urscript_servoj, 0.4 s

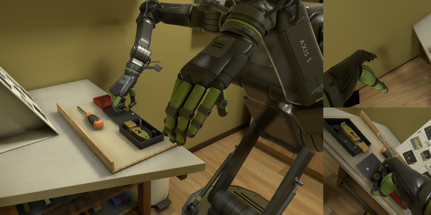R joints 95 79 -123 126 -139 40 -125, 406 -293 18, 0 0 -100, 97 26 0, 20, tips 17 22 106, 17 71 108, 6 44 74, -10 40 66, -21 39 59. L joints 63 22 -19 98 31 -115 22, 558 224 265, 0 0 -100, -100 0 0, 96, tips 15 12 123, 21 -106 124, 4 -106 125, -13 -107 122, -28 -104 102. Torso joints 398. Base. Camera 833 482 470, -55 -71 -44, -80 60 2
servoj([1.6617, 1.3702, -2.1453, 2.1930, -2.4266, 0.7016, -2.1765]) # right
rq_move(202) # right
set_thumb([0.017, 0.022, 0.106]) # right
set_index([0.017, 0.071, 0.108]) # right
set_middle([0.006, 0.044, 0.074]) # right
set_ring([-0.010, 0.040, 0.066]) # right
set_little([-0.021, 0.039, 0.059]) # right
servoj([1.1042, 0.3922, -0.3237, 1.7115, 0.5397, -2.0090, 0.3903]) # left
rq_move(0) # left
set_thumb([0.015, 0.012, 0.123]) # left
set_index([0.021, -0.106, 0.124]) # left
set_middle([0.004, -0.106, 0.125]) # left
set_ring([-0.013, -0.107, 0.122]) # left
set_little([-0.028, -0.104, 0.102]) # left
set_torso([0.398])
set_base([0.000, 0.000, 0.0000])

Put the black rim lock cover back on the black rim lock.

servoj([1.6508, 1.3642, -2.1438, 2.1881, -2.4400, 0.6970, -2.1644]) # right
set_thumb([0.017, 0.023, 0.106]) # right
set_ring([-0.010, 0.040, 0.065]) # right
set_little([-0.021, 0.040, 0.059]) # right
set_base([0.000, 0.000, 0.0001])
